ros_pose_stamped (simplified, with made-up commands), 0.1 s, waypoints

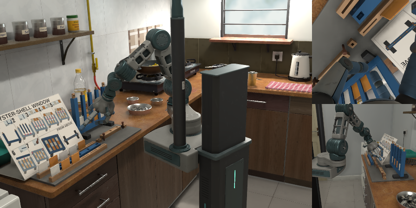R 449 247 939, 47 17 -87, 82 29 50, 14, tips 0 0 152, 126 0 136, 0 32 157, -127 0 135. Base. Camera -1015 1099 1548, 73 -62 -30, -66 -75 -4
pose: {position: {x: 0.4495, y: 0.2466, z: 0.9386}, orientation: {x: 0.556, y: 0.790, z: 0.212, w: 0.148}}
gripper: {position: 0.0135}
thumb: {thumb_x: 0.0000, thumb_y: -0.0001, thumb_z: 0.1518}
index: {index_x: 0.1261, index_y: 0.0000, index_z: 0.1356}
middle: {middle_x: 0.0000, middle_y: 0.0324, middle_z: 0.1573}
ring: {ring_x: -0.1266, ring_y: 0.0000, ring_z: 0.1353}
base: {forward: 0.0000, left: 0.0000, turn_left: 0.000}

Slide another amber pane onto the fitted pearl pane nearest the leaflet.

pose: {position: {x: 0.4226, y: 0.2960, z: 0.9305}, orientation: {x: 0.556, y: 0.790, z: 0.212, w: 0.147}}
gripper: {position: 0.0140}
thumb: {thumb_x: 0.0000, thumb_y: 0.0001, thumb_z: 0.1517}
index: {index_x: 0.1257, index_y: 0.0000, index_z: 0.1361}
middle: {middle_x: 0.0000, middle_y: 0.0325, middle_z: 0.1573}
